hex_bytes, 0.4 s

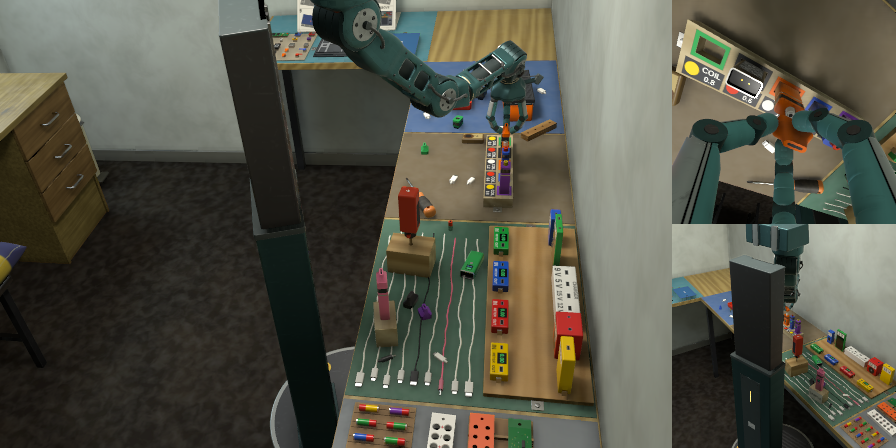R 366 1000 1670, 0 100 -3, -19 -3 -98, 18, tips 0 -15 151, 15 9 152, -16 9 152. Base. Camera 1148, -6 61 79, 99 10 0

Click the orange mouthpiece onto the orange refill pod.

7FB7FB93C7C180C7FEFA1800800800800800800800800800800800800
